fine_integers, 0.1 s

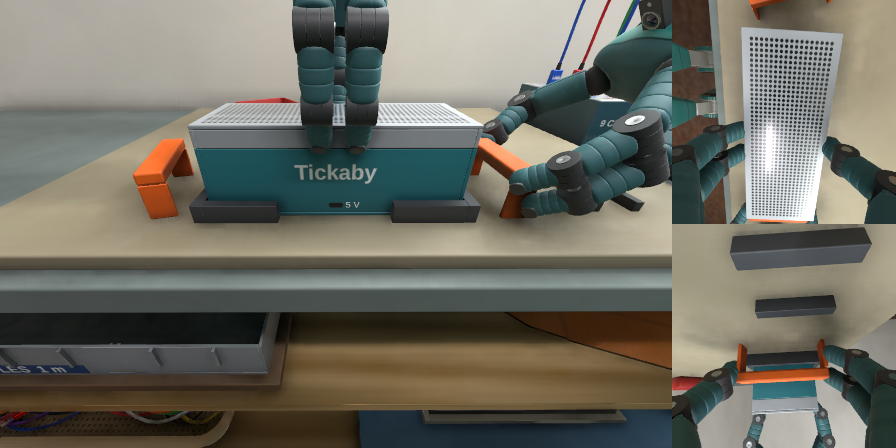R 397 -133 39, -1 78 -63, -100 0 1, 73, tips 0 -47 145, 12 43 146, -12 43 146. L 398 -1 78, 0 0 -100, 100 1 0, 65, tips 0 42 145, 12 -40 146, -12 -40 146. Base. Head 0 33. Camera 191 0 118, 83 0 -55, 0 -100 0
39733,-13305,3922,-16913,16972,8124,7296,0,-4679,14485,1152,4317,14633,-1151,4339,14634,39784,-84,7775,-22092,-22323,-76,6469,0,4203,14470,1152,-3970,14617,-1152,-3981,14612,0,0,0,6,5837

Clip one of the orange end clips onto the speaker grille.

39733,-13304,5222,-16915,16972,8119,5825,0,-471,13385,1151,816,13834,-1152,840,13836,39784,-83,7682,-22092,-22333,-105,4989,0,903,13670,1151,-1270,14117,-1151,-1281,14112,11,-4,0,6,5837
